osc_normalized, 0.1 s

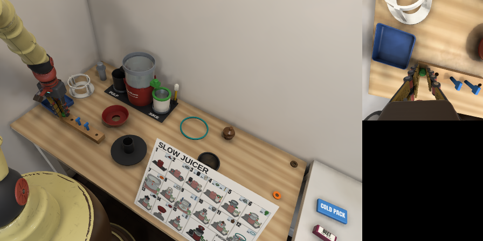R 478 324 52, -1 -1 -100, 15 -99 1, 19. Base. Camera 8 -369 904, 61 17 -78, 37 -92 9

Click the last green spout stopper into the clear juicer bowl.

[0.001, 0.006, 0.076, 0.000, 0.000, 0.000, 0.85, 0.000, 0.000, 0.000]
